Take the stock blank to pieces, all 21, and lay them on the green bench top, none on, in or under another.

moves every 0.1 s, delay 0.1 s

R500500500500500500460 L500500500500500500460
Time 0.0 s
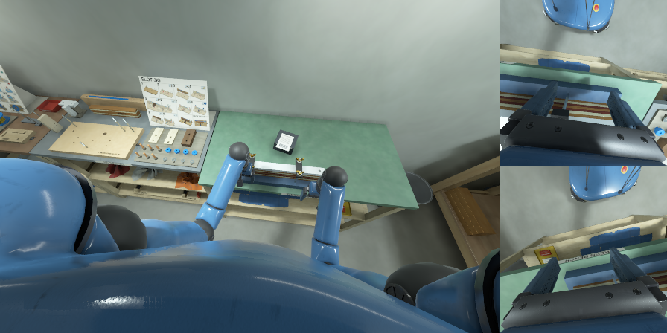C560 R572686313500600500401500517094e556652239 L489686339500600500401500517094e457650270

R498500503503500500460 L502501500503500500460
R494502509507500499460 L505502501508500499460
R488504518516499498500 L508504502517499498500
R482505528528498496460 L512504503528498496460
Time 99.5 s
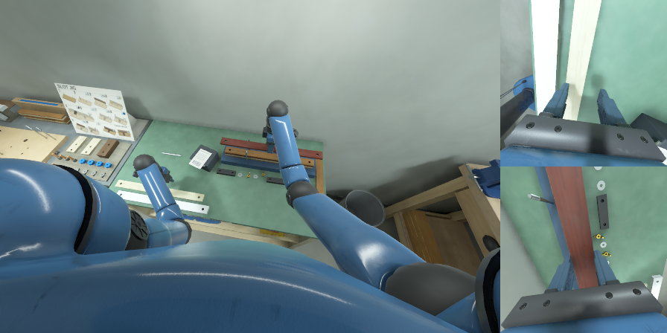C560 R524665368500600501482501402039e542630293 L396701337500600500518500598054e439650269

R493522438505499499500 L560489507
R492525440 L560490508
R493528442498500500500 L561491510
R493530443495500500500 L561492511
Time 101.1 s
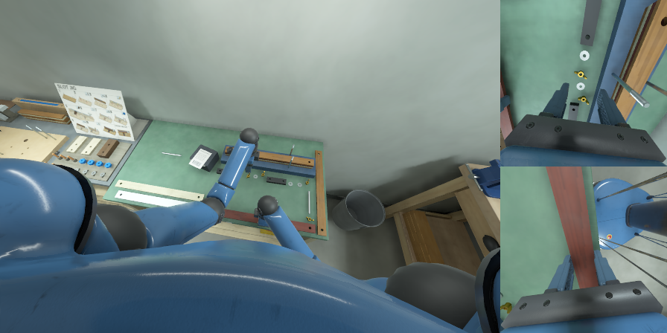C560 R515709295500600500484500401039e559652228 L502688360500600500518500598054e467642289

L547500532
L538502535
L525503530
R499500500 L513502523
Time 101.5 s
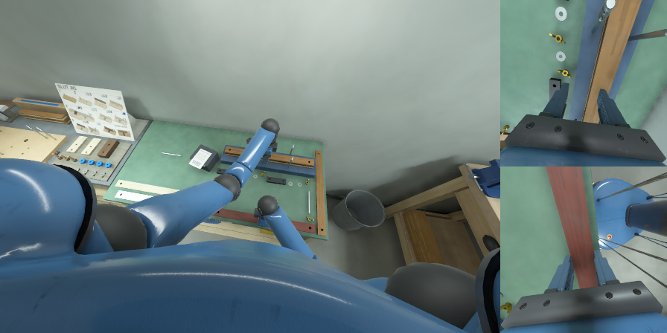C560 R515709295500600500484500401039e559652228 L522689374500600500518500598054e481628306

L505501513
L501500505
hold
L500499500
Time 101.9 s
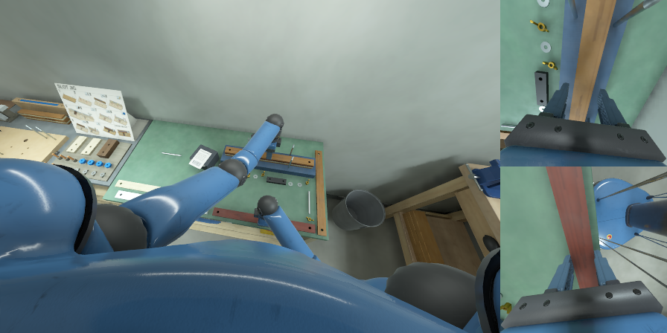C560 R515709295500600500484500401039e559652228 L526690380500600500518500598054e485620312

hold
R500502500 L501505500
R500505500 L501511500
R500507500 L501513500
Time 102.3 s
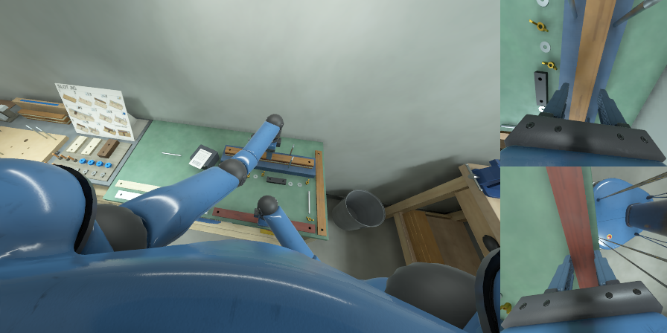C560 R515709295500600500484500401039e559652228 L526690380500600500518500598054e485620312

R500507500 L501513500
R500505500 L500509499
hold
hold
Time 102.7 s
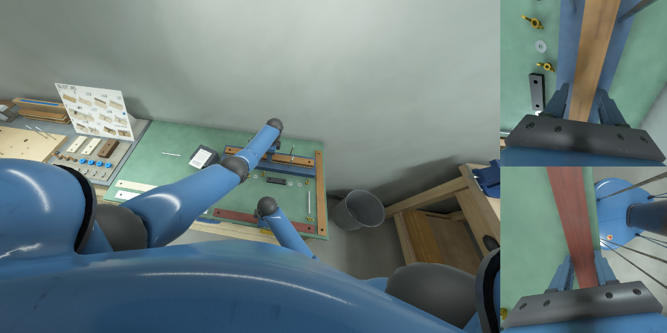C560 R515712295500600500484500401039e559652228 L526695380500600500518500598054e486618314

R500499499500500500514 L500500500500500500460
R500500499500500500507 L500500500500500500460
L500499500500500500460
hold
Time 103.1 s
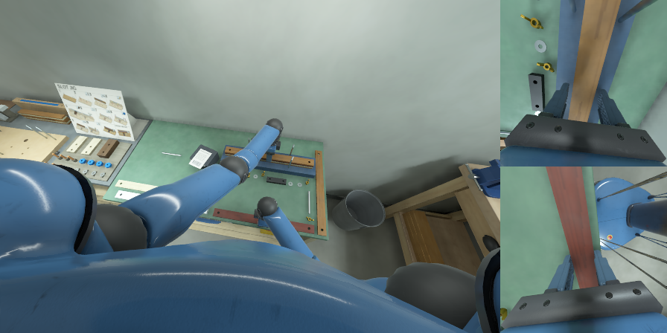C560 R515712295500600500484500401039e559652228 L526696380500600500518500598049e486618314

L500500500500500500460
L500500500500500500490
L500500500500500500490
L500500500500500500490
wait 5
L500492500
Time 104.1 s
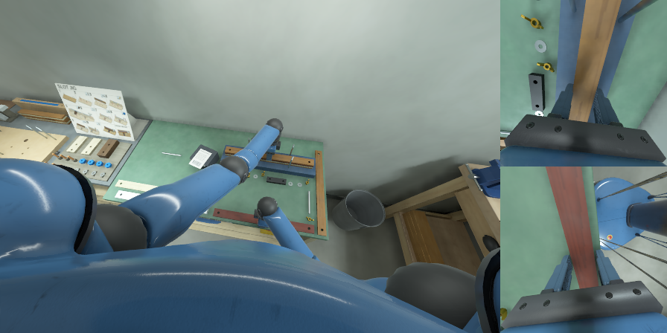C560 R515712295500600500484500401046e559652228 L526696380500600500518500598039e486618314

L500481500
R500499500 L500464500
L500451499
L499447499
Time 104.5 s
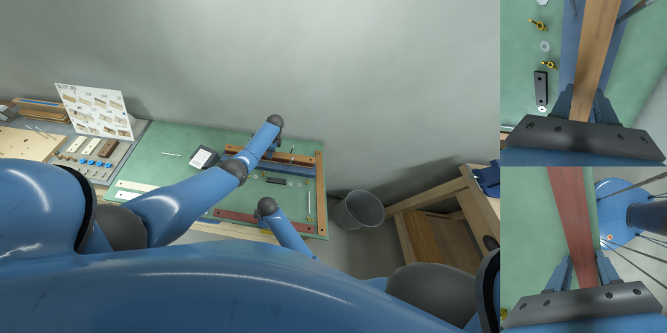C560 R515712295500600500484500401046e559652228 L526687380500600500518499598039e485620312

L496451498
L481463496
L464477492
L450490489502499500500
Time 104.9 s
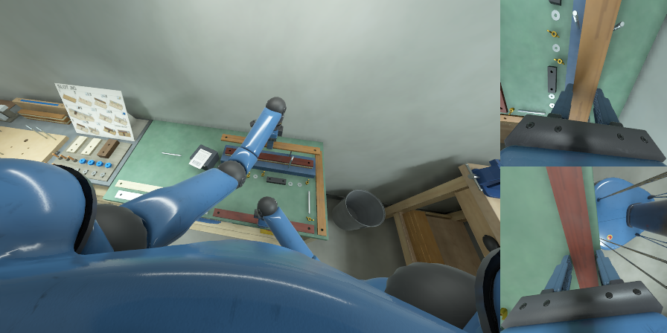C560 R515712295499600500484500401046e559652228 L523667379500600501519499598039e482622311

R499499500 L441497488504499500500
R499495499 L438503487505500500500
R500490501 L438506487506500499500
R502486509 L439508486505500500500
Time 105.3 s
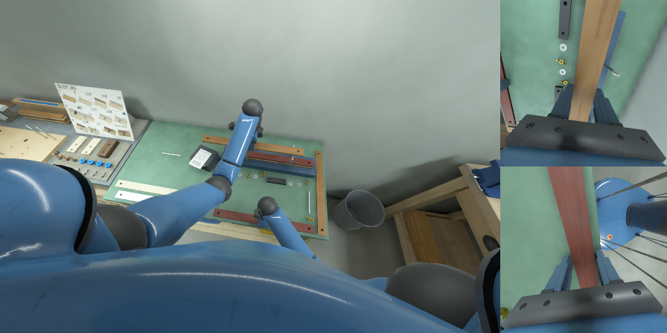C560 R515711295500600500484500401046e559652228 L499665374502600506518493598039e470635302

R503483519500500499508 L440510487503500500500
R504483531 L440512488
R505485540 L440513488500499501500
R505488545500501500500 L440514488499499501500
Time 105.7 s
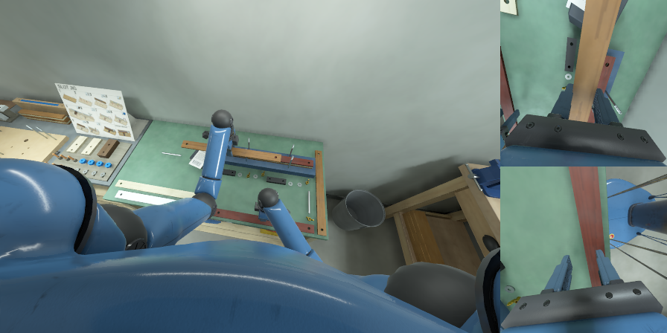C560 R516705304500600500484500401046e555652234 L472669369503599512518488598039e456644291

R505489545 L441515488497500501500
R506490545 L441515487495500502500
R506490545 L441515487495499502500
R506491545 L442517487494499502500
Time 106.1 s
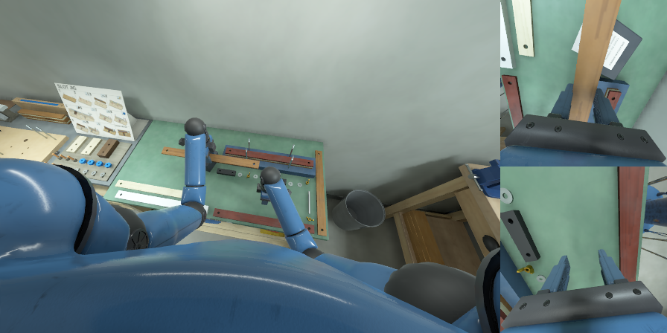C560 R519700323500600500483500401054e549651250 L446675363502600508518492598039e448647284

R506492545 L442518488494500502500
R506492545 L442519488
R505492545 L442520488
R505492545 L444522488
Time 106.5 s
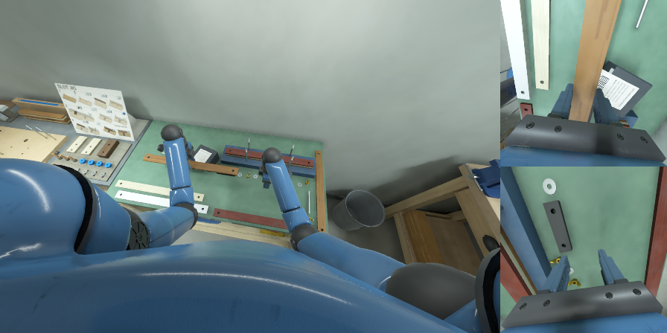C560 R521696343500600500483500401054e545645268 L421683357500600501518499598039e441647283

R506493545 L445523488
R506493546 L445526488500499501500
R506493545 L447528489
R505494540501501500500 L454530491
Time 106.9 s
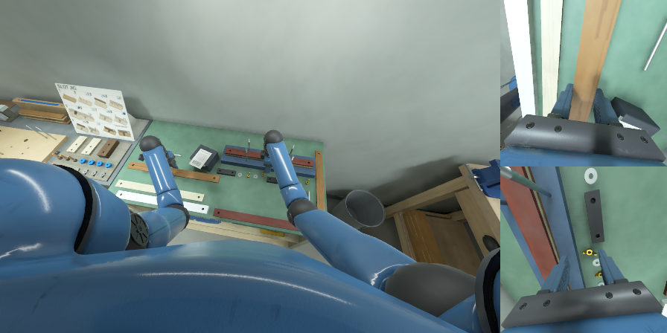C560 R524693364500600499483500401054e543635286 L396694352501600500517500599039e433646282

R504495533 L463530493
R503496523 L477524495
R502497513 L490516498
R502499505 L498508499
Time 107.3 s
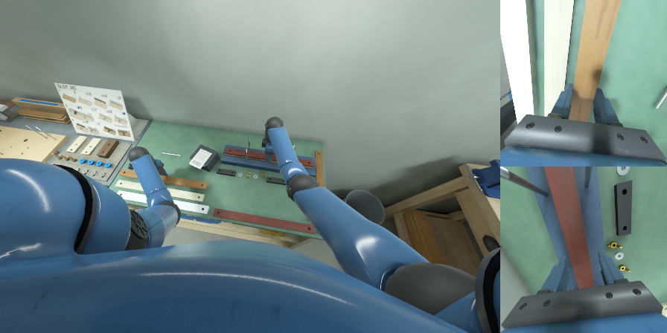C560 R526691379500600500482500402054e542622301 L380707348500600500517500599039e427644283

L500501500500500500500
hold
hold
R499506500 L500503500
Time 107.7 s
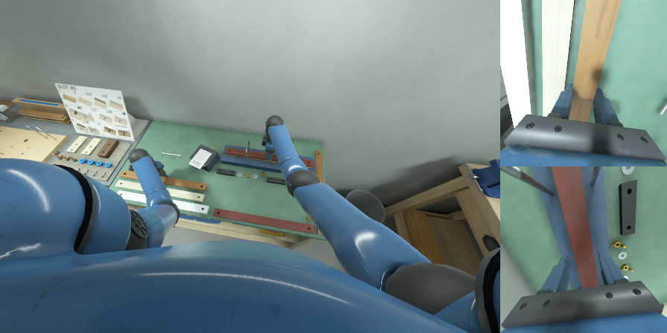C560 R526691380500600500482500402054e541621303 L379709349500600500517500599039e426644284

R498513500 L500507500
R499514500 L500507500
R500512500 L500506500
R500508499
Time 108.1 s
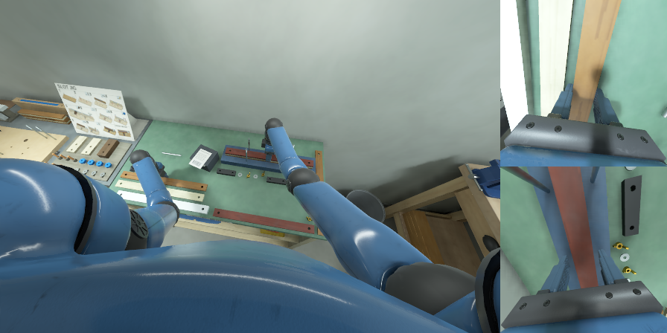C560 R526696380500600500482500402054e541619304 L380712348500600500517500599039e426644284

hold
hold
R500499500500500500460 L500501499500500500514
R500500500499500500460 L501501499500500500507
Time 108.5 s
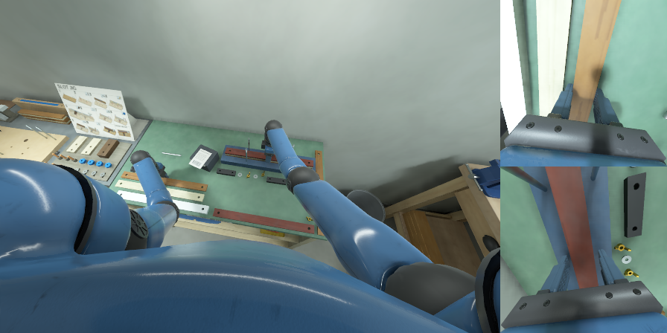C560 R526698380500600500482500402054e541618304 L379712349500600500517500599039e426644284

R500500500500500500460
hold
L500501500
R500499500500500500460
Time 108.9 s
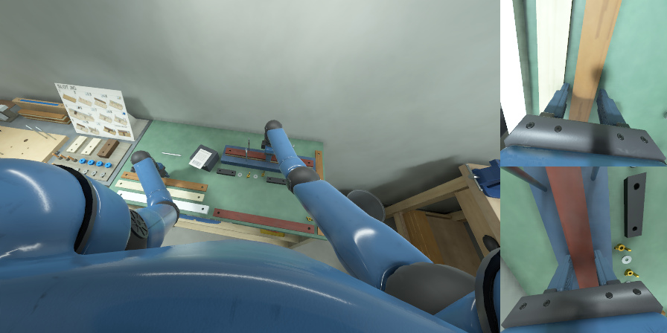C560 R526698380500600500482500402040e541618304 L380713348500600500517500599048e426644284

hold
hold
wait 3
R500491500 L500495500
R500479500 L501490500
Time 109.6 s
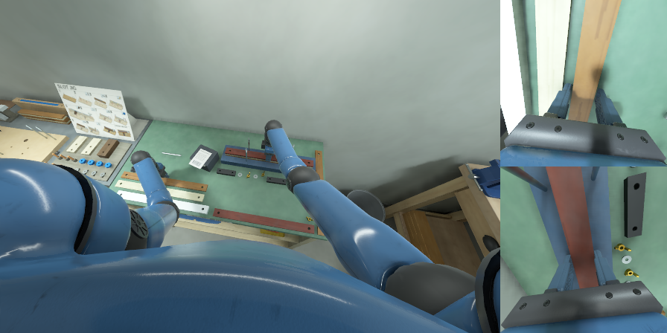C560 R526697380500600500482500402039e541618304 L380713348500600500517500599046e426644284

R500463499 L503483500
R500448499 L507477502
R500441499 L516474506
R499444496 L525474509
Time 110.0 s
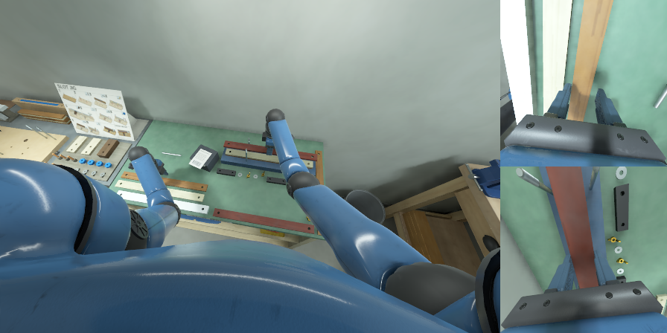C560 R526679380500600501482501402039e542622301 L382704350500600500517500599046e427644284

R495460483 L531477511
R489480468 L534480513
R484502454499499500500 L535482514
R482518446 L536484513
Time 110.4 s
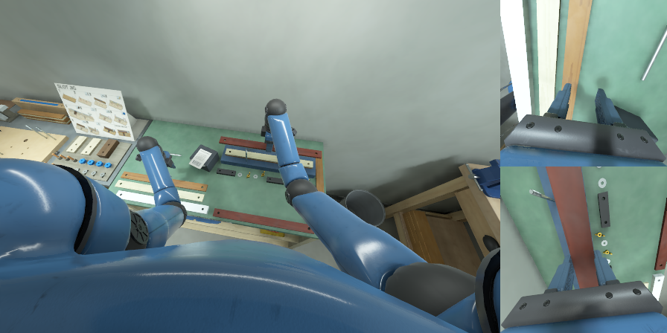C560 R522665370500600501482501402039e541626297 L396694355500600500517500599046e432645284

R482529445 L537486513
R483534448 L537487514
R483539451 L537488515
R484543454 L538490515
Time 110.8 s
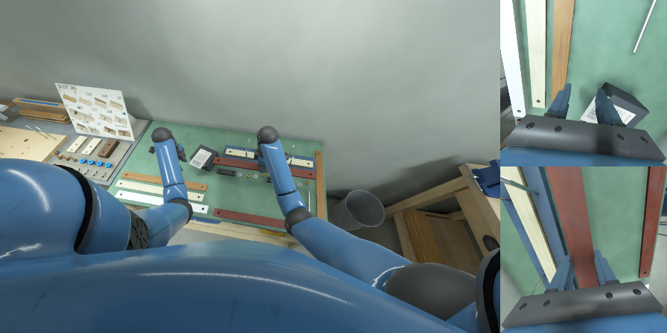C560 R515678348500600500483501402039e540640278 L412688361500600500517500599046e437645287

R486546458 L538491515
R488548463 L537491514
R491548472 L532493511
R494545481 L525495509
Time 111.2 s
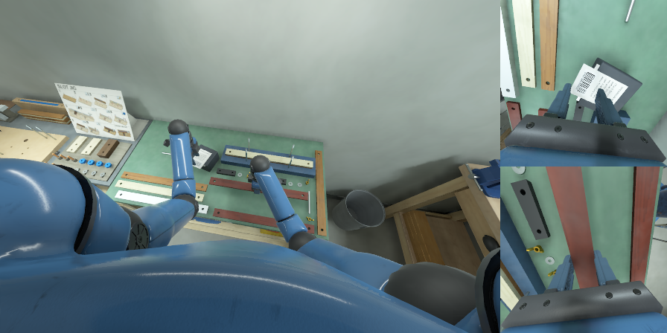C560 R509699330500600500483500401039e543648260 L429684368500600500517500599046e442644290

R497534491 L517496507
R499521498500499500514 L510498505
R500509500500499500507 L505500502
hold
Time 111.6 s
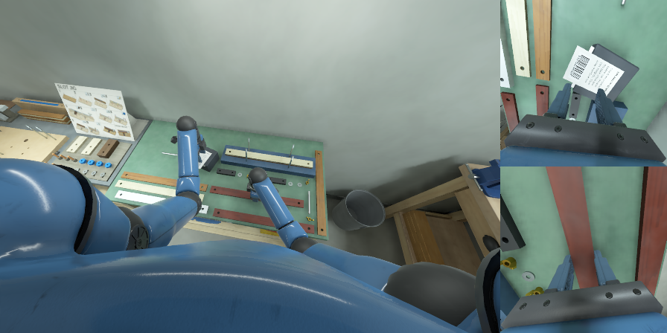C560 R507712326500600500484500401039e544649256 L435683370500600500517500599046e444643293

hold
hold
hold
hold
hold
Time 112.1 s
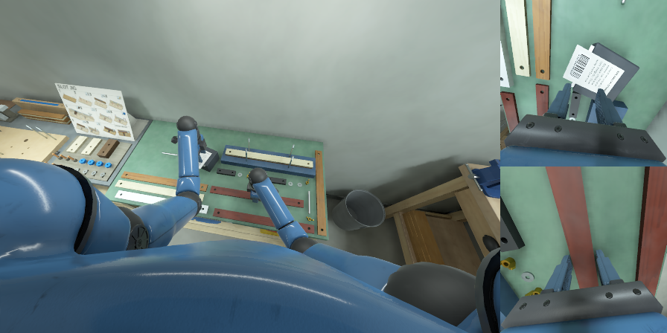C560 R508712327500600500484500401046e544649256 L436683370500600500517500599046e444643293

R500493500 L506500497500500500508
R504485500500500500508 L515500493
R519479502 L529500488
R535476504 L541501483
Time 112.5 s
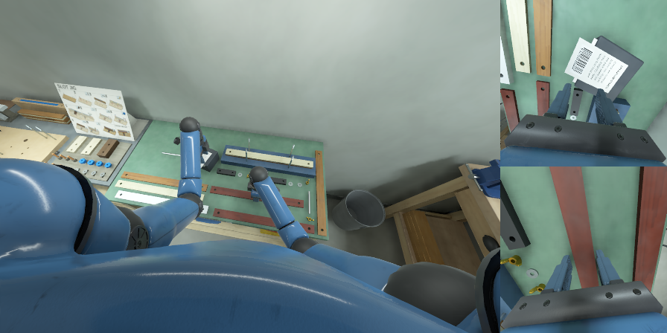C560 R509708327500600500484500401046e545649255 L440683368500600500517500599046e446644291

R547477506 L550502481
R553481508 L554503482
R556484508 L555503484
R556485508 L555504485
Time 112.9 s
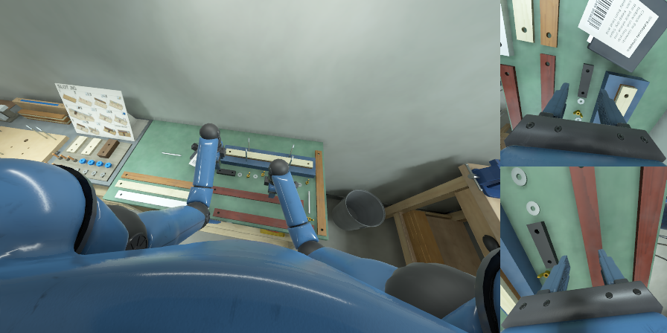C560 R530699330500600500484500401054e549650253 L462685361500600500517500599054e452647285

R557486509 L555504488
R557487509 L556504492
R557487509 L557505496
R558488509 L557506500500501500500
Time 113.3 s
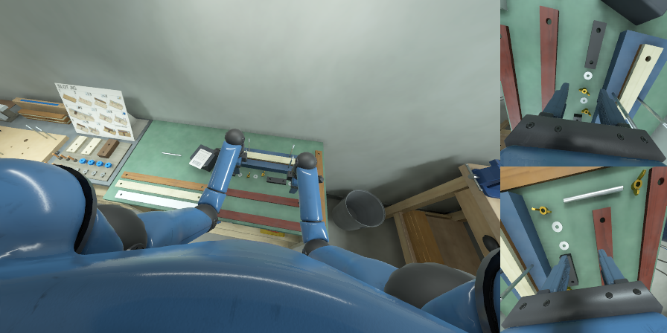C560 R556692333499600500484500401054e555650255 L487686356500600500517500599054e459647283

R559489508 L556506506
R558489509 L554506514
R558489509 L550507524
R557490509 L544508533500500499500
